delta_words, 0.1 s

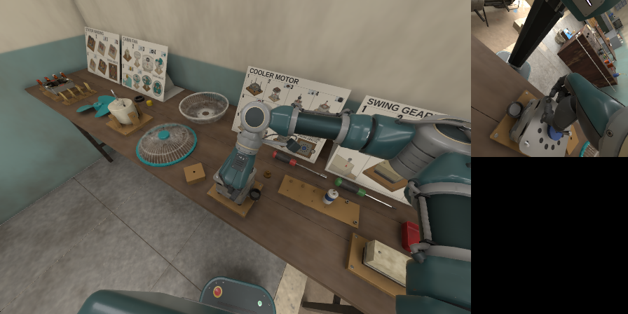R 10 437 247, -4 99 12, -46 9 -88, 7, tips 18 32 106, 18 63 108, 7 44 70, -10 41 61, -22 40 55. Base. Camera 555, 0 76 65, 100 0 0

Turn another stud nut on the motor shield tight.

R down 1 near 1 tipaway 1 ccw 30 tipright 4 open 1t500500500i500500500m500499503r500500504l501499503 B500500500
